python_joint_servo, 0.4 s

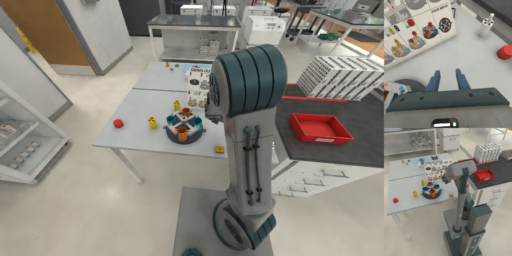R joints -40 21 -27 127 -78 19 -61, 555 41 137, 57 -31 -76, -49 -87 0, 38. Torso joints 532. Base. Head 6 50. Camera 0 158 689, 64 7 -76, 11 -99 0
arm.servo_j([-0.696, 0.367, -0.463, 2.223, -1.366, 0.335, -1.061])
arm.gripper.move(0.038)
torso.move(0.532)
base.move(0.000, 0.000, 0.000)
head.move(0.105, 0.871)

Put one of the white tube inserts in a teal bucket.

arm.servo_j([-0.488, 0.402, -0.526, 2.156, -1.421, 0.167, -1.192])
